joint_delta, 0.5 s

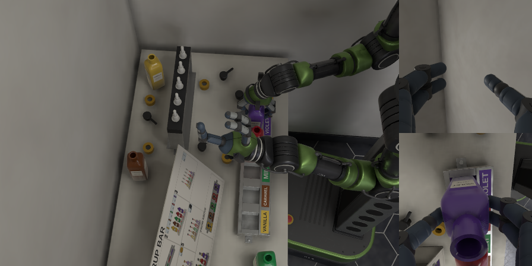R joints -38 -7 110 -17 -69 -152, 402 -2 144, -4 -1 -100, -98 -20 4, 49, tips 0 -33 145, 12 33 147, -12 33 146. L joints 15 -17 142 -1 -12 1, 464 323 665, 45 12 88, 85 23 -47, 50, tips 0 34 146, 12 -33 147, -12 -33 147. Torso joints 766. Base. Camera 366 734 1548, 13 -39 -91, -96 -28 -1

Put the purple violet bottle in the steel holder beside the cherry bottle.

R500498486497517506485t500520494i500483496m500483496 L502499501501494492504t500504500i500496500m500496500
